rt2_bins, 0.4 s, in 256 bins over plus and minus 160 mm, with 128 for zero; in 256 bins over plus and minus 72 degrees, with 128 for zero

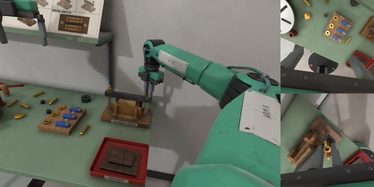R 694 -410 163, 0 0 -100, -83 -56 0, 18. L 685 46 373, 0 0 -100, 0 -100 0, 110. Camera 119 -240 503, 84 -19 -50, -17 -98 10

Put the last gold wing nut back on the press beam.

0 128 128 129 128 128 128 128 128 128 128 128 128 128 0
